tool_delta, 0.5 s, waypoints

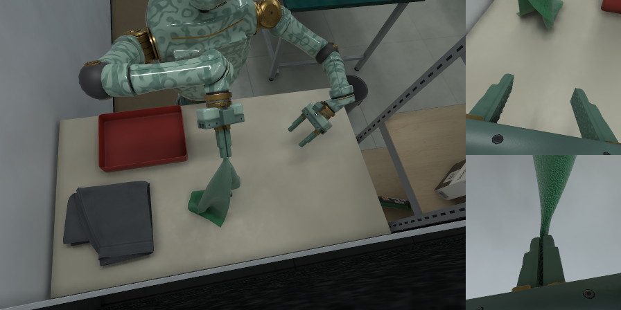R 19 672 277, 16 57 -80, 87 31 39, 3. L 294 934 460, -62 64 -45, -37 27 89, 71. Base. Camera 1136, 5 93 37, 100 -6 0

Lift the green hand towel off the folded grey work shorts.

R508517491484494487501 L500500500499499499500 B500500500
